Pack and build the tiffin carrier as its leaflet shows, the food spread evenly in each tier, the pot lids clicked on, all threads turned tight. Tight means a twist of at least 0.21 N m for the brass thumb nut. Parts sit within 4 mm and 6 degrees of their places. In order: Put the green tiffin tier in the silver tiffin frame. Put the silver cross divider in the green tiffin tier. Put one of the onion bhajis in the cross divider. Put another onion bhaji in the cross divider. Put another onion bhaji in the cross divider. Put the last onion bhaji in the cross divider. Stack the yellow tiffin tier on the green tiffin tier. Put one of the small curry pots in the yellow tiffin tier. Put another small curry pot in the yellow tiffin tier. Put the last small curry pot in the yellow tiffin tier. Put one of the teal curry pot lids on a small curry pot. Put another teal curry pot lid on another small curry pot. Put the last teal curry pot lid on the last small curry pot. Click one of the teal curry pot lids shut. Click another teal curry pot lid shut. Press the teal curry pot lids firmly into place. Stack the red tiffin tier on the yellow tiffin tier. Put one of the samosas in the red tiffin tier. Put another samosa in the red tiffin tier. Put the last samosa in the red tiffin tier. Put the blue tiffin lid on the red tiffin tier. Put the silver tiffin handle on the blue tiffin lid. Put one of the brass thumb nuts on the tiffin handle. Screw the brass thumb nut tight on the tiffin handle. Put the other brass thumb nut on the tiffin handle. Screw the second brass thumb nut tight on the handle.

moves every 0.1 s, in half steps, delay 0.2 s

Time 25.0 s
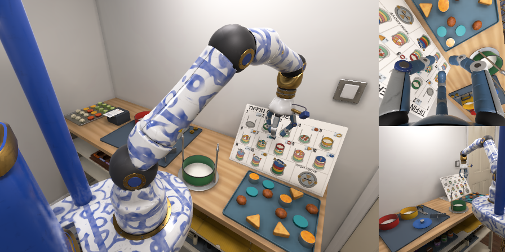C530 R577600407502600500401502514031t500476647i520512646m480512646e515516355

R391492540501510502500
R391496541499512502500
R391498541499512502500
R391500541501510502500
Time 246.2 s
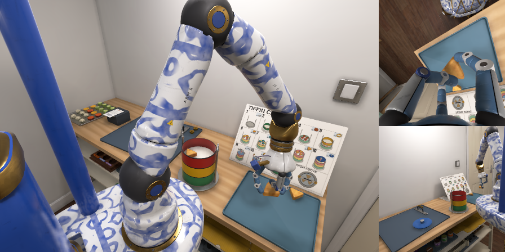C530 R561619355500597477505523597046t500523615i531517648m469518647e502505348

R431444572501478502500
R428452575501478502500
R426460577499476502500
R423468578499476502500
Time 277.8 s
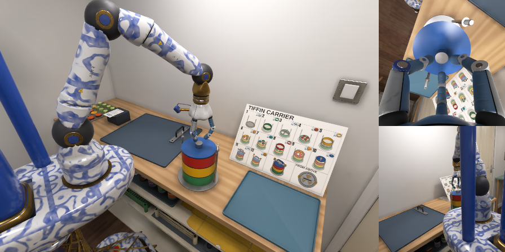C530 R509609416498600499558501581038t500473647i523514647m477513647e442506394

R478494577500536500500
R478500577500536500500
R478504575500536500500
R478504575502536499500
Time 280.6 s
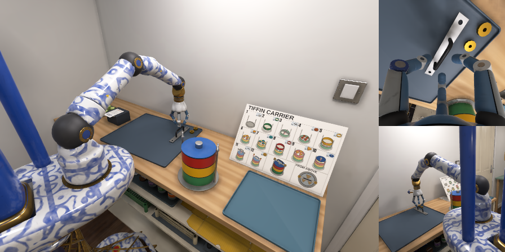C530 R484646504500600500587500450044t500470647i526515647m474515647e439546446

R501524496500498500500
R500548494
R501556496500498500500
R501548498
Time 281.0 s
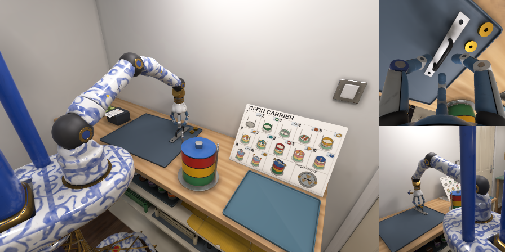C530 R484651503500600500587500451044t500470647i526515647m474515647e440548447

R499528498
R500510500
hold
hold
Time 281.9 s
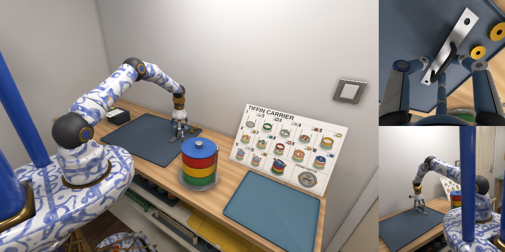C530 R485657503500600500587500451034t500475647i521513647m478513647e441552448

Rt500505500i495497500m505498500
Rt500505500i495497500m505497500
Rt500505500i495497500m505497500
Rt500505500i495497500m505497500
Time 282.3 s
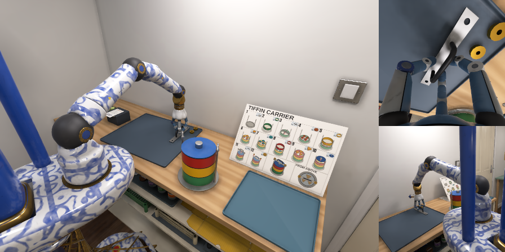C530 R485657503500600500587500451023t500480647i516510647m483510647e441552448

Rt500505500i495497500m505497500
Rt500505500i495497500m505497500
Rt500505500i495497500m505497500
Rt500505500i494496500m505497500
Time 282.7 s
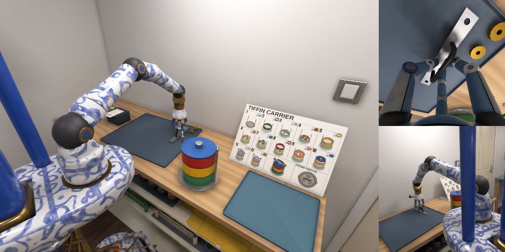C530 R485657503500600500587500451011t500486647i511507647m488507647e441552448

Rt500505500i494496499m505497499
Rt500505500m505497499
Rt500501499m503499499
Rt500504498i493496496m506497497
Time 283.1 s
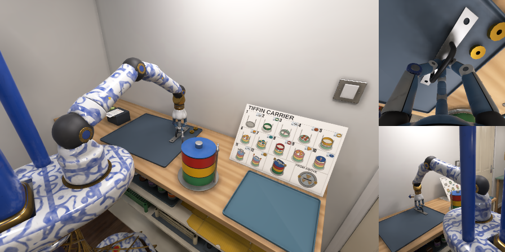C530 R485657503500600500587500451000t500492647i506504648m493504647e441552448

Rt500505498m507496497
Rt500505498i493496496
Rt500509495i487493492m512493493
Rt500513492i482489487m517490488
R499484498t500514492i480489487m518490487
R501454496500498500500i481489487
R503422489500494500500
R507400479500488500500
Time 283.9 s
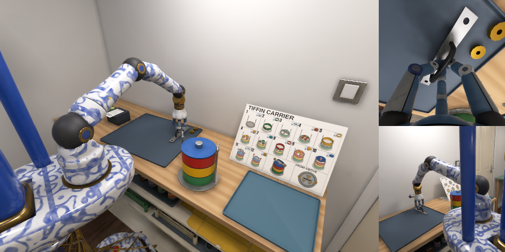C530 R485655503500600500587500451000t500493646i505503647m494503647e440549447

R511392466500482500500
R516392454500476500500
R519400443498472501500
R521406434498466501500
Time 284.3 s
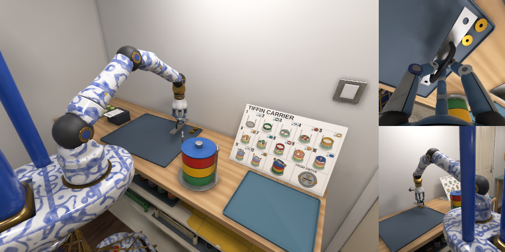C530 R486637499500600501591500459000t500493646i505503647m494503647e439538442

R521416427498464501500
R522428425498462501500
R525438426498460501500
R525446426498460501500
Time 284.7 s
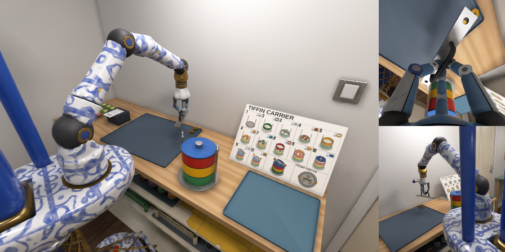C530 R490616484501600501599500484000t500493646i505503647m494503647e438520426

R522454425496460501500
R524460424498460501500
R524466424498462501500
R522470425499462502500
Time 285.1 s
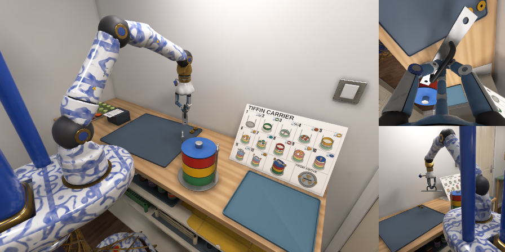C530 R494606470501600501600499509000t500493646i505503647m494503647e438514417

R523474427498462501500
R525480426498462501500
R522484425498460501500
R523486427498460501500
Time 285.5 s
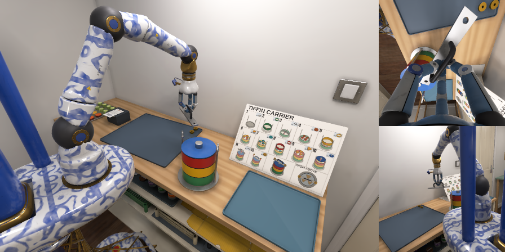C530 R500600453500600501592499540000t500493646i505503647m494503647e438508405

R523490427500462500500
R523494427500462500500
R523500429498462501500
R522504431498464501500
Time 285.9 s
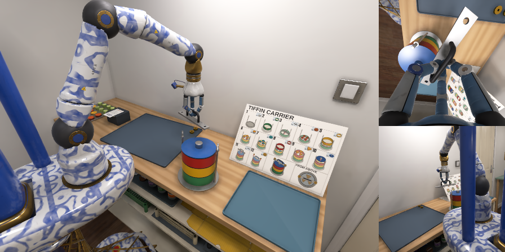C530 R504597437500600501577500564000t500493646i505503647m494503647e438506398

R518510441498468501500
R514516454500476500500
R509514473500486500500
hold
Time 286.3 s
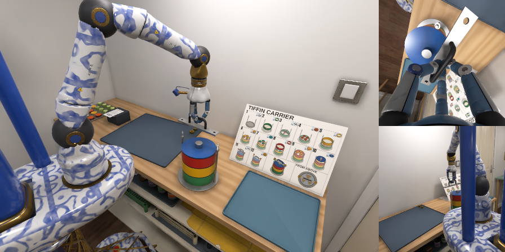C530 R508598425499600500560500580000t500493646i505503647m494503647e439505394

R499500498
hold
hold
R502502485
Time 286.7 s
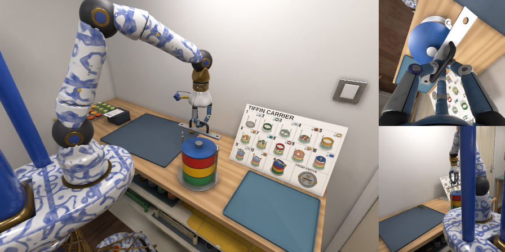C530 R509600421499600500555500583000t500493646i505503647m494503647e440505393

R502506472
R503508466
R502508470
R501504483
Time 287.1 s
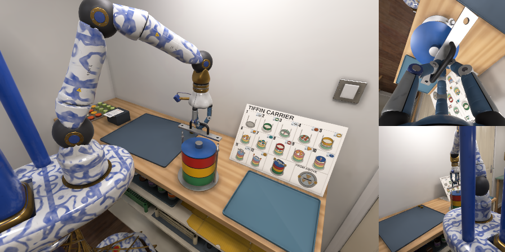C530 R510601418499600500555500583000t500493646i505503647m494503647e440505392

hold
hold
hold
R499500498501500502500
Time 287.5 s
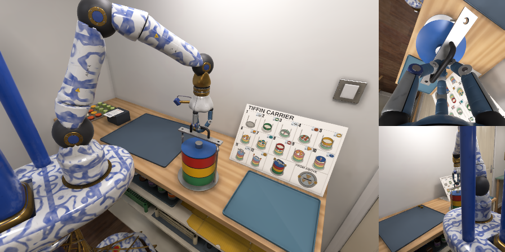C530 R510602415499600500555500583000t500493646i505503647m494503647e440505391

R499502498
R500506500
R500510500
R500516500
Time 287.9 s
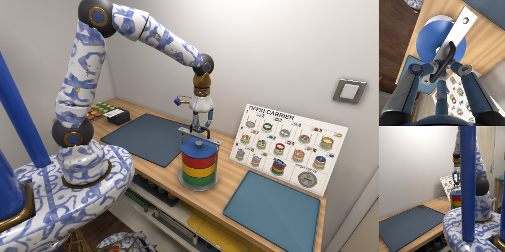C530 R510603414498600501555500583000t500493646i505503647m494503647e440505391

R500516500
R498510501
hold
hold
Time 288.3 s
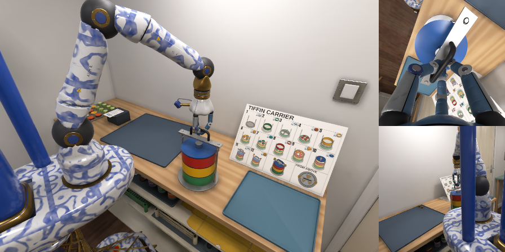C530 R510606414498600500555501583000t500493646i505503647m494503647e442506392

hold
R502514499
R502528499
R500522500
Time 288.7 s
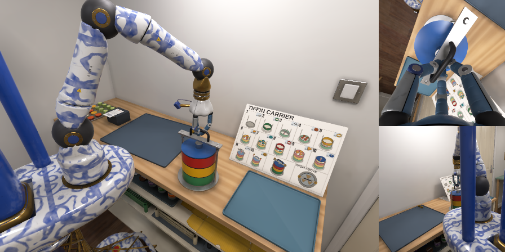C530 R510606415498600501555501583000t500493646i505503647m494503647e441506392

hold
hold
R500500500
hold
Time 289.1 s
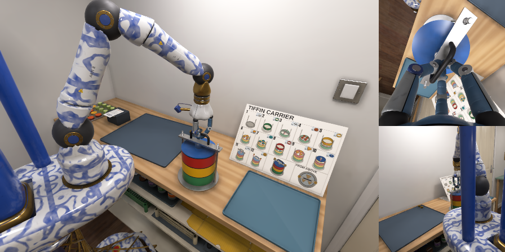C530 R510610415498600501555500583000t500493646i505503647m494503647e443507393

hold
R499500498t500510494i485491489m514492490
Rt500497498i499499496m501500496
Rt500482500i515508499m485509499
Rt500482500i520512500m480512500
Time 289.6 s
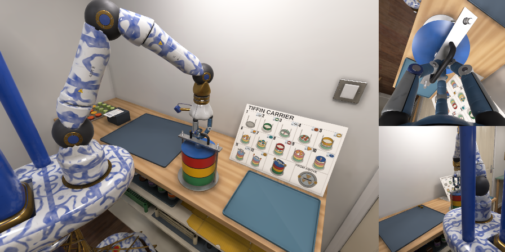C530 R510610414498600501555500583000t500493646i505503647m494503647e443507393

Rt500481501i519511501
hold
hold
hold
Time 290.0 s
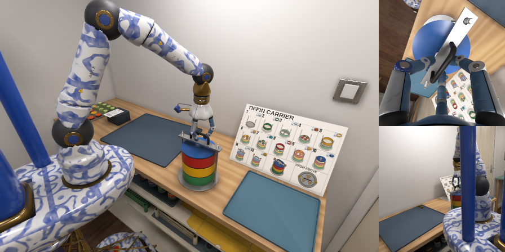C530 R510610414498600501555500583037t500473646i523513646m477513646e443507393

R500496500
R500492500
R500482500
R500474500
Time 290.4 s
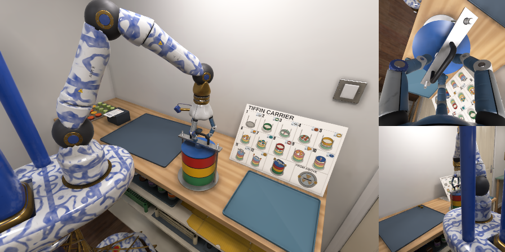C530 R510610414498600501555500583044t500470646i526515646m474515646e443506392

R500464500
R500460500
R500472500
hold
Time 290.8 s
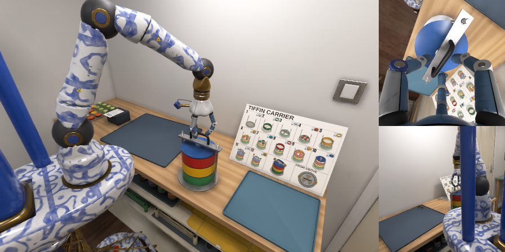C530 R510605414499600501555500583044t500470646i526515646m474515646e441505392

hold
hold
R500488500
R500480500
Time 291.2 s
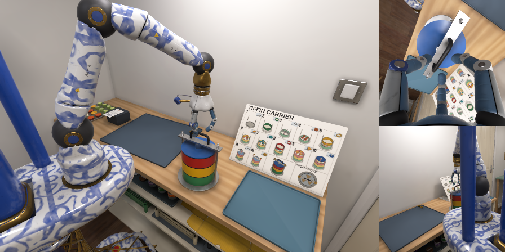C530 R510601414498600500555501583044t500470646i526515646m474515646e440505391

R500484500
hold
hold
hold
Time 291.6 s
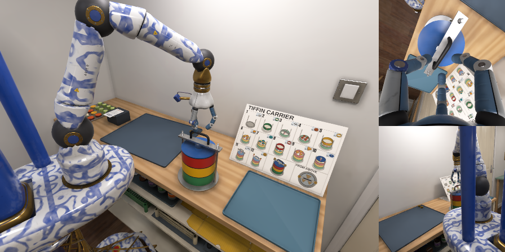C530 R510599414498600501555500583044t500470646i526515646m474515646e439504390

R498488523500496500500t500501500i498499500m502499500
R496480551500494500500t500504499i494497498m506497498
R491484579500492500500t500501500i498499500m502499500
R491492598500490500500t500504499i494497498m506497498
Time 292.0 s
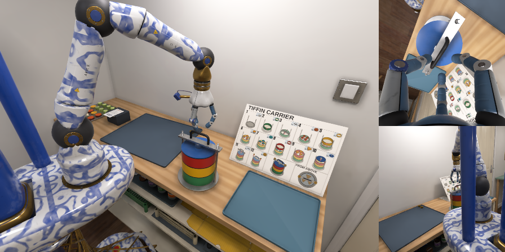C530 R509596419498600500553501585041t500471646i525514646m475514646e439505392

R491500607499490498500t500499501i502502501m497501501
R490506611501490498500
R490514611502490499500i504502501
R491520607502490499500m498501501
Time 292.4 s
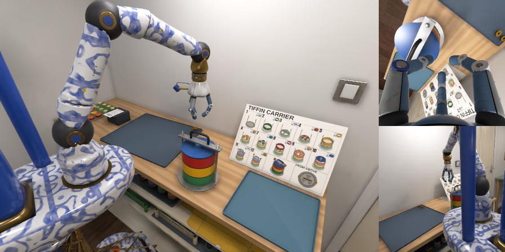C530 R508596438499600500548501588036t500473646i522513646m478513646e441507398

R492526604502488499500
R492530604502488499500
R492538602501490498500e517546566
R491546598501490498500
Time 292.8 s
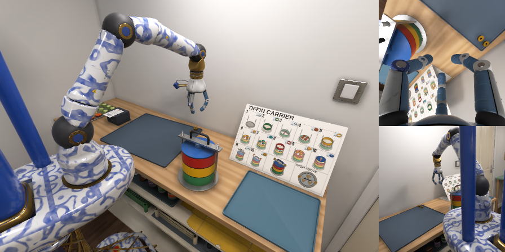C530 R506601463499600500540501592042t500471647i525514646m474514647e448516412

R490552595501490498500
R493556591502492499500
R494564589502492499500
R495570585501492498500
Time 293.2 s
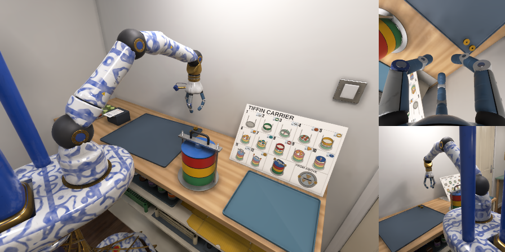C530 R504612483499600500534501594042t500471647i525514646m474514647e451528426

R494578574501492498500
R494584566501492498500
R496592559502494499500
R498596551502496499500
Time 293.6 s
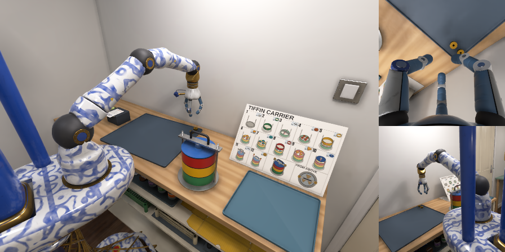C530 R503628499500600499529501596042t500471647i525514646m474514647e454546438

R500598537502496499500
R501592525
R500576515
R500556508
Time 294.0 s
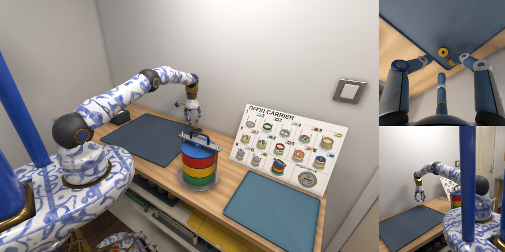C530 R503648508499600499526501596042t500471647i525514646m474514647e456566444

R501528502
R502510499
R502500499
hold
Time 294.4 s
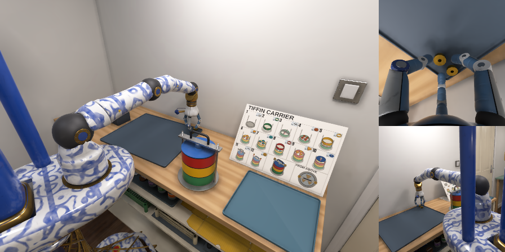C530 R503655509500600500526500596042t500471647i525514646m474514647e456572445

hold
hold
R503512495
R504526493
R502532493
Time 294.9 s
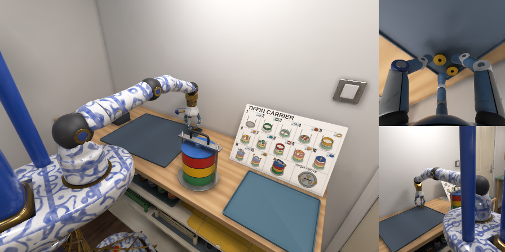C530 R503656508500600500526500596042t500471647i525514646m474514647e457572445

R501526498
R500514500
R500506500
hold
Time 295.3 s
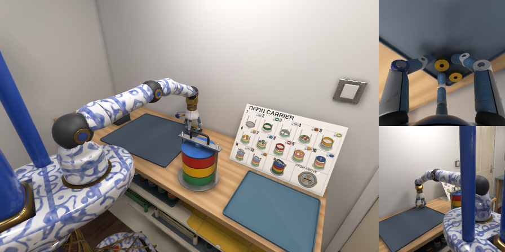C530 R503661508500600500526500596042t500471647i525514646m474514647e457575445

hold
Rt500503500i498499500m503499500
Rt500505500i496498500m505498500
Rt500505500
Rt500505500i496498500m505497500
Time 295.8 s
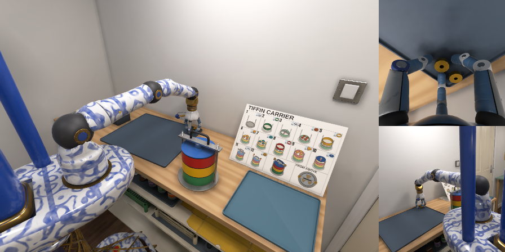C530 R503662508500600500526500596038t500474647i524514646m476514647e457575445

Rt500505500i496498500m505497500
Rt500505500i496498500m505497500
Rt500505500i496498500m505497500
Rt500500499i496498500m500500499
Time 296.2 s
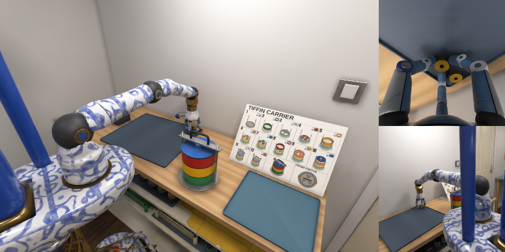C530 R503662508500600500526500596027t500479647i519511646m481511647e457575445

Rt500503499i498499499m504497498
Rt500507497i494496497m509495496
Rt500509497i492495496m511493495
hold
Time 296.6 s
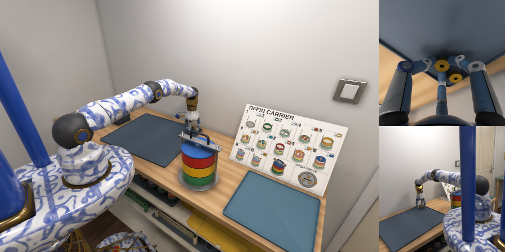C530 R503662508500600500526500596025t500480647i518511647m482510647e457575445

hold
hold
R499468496
R500434492499498498500
R499406482499494498500i491495496
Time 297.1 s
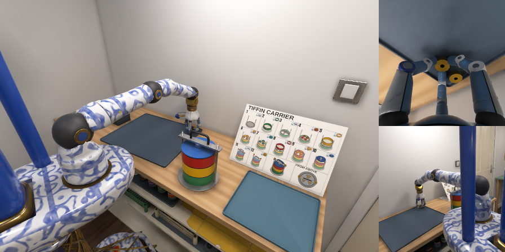C530 R503662508500600500526500596024t500481647i518511646m483510647e457575445

R498394471500492500500
R496390457501490502500t500508496i490494495m510493495
R495392445501486502500t500509496i489494494m512492494
R492400436498482501500t500510496i488493494m513492494
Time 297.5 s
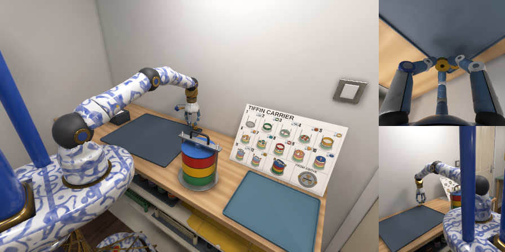C530 R503642503501600501522499598024t500481647i518511646m483510647e455551440

R491408426498480501500
R490416415498478501500
R490422407498474501500
R490434401499472502500
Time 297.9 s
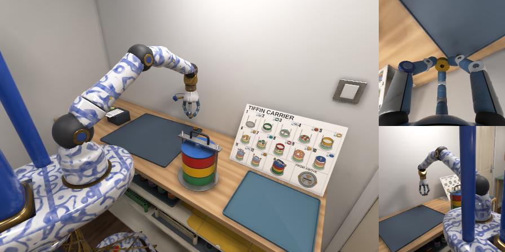C530 R501622490501600501509499600023t500481647i518510646m483510647e451529427

R489442397497472503500
R488452393496470501500
R488460387498468501500
R488472385499468502500
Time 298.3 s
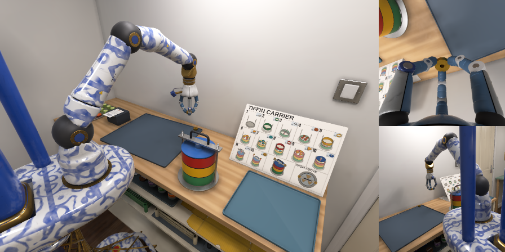C530 R499608469501600501489499599023t500481647i518510646m483510647e445514410

R487480383499468502500
R488492387498468501500
R489500395498470501500
R491512417498476501500
